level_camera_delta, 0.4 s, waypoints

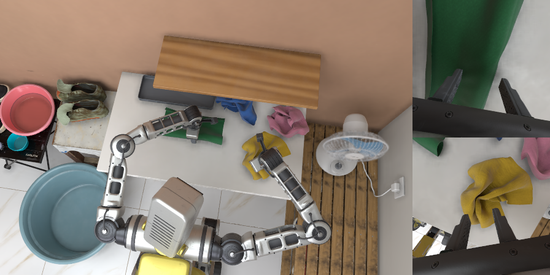R 188 1407 402, -5 96 27, 86 -10 50, 39. L -78 1511 551, 0 100 0, -15 0 -99, 65. Base. Camera 2320, -2 94 33, 100 2 0

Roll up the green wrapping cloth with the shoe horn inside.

R500500500 L500513500 B500500500
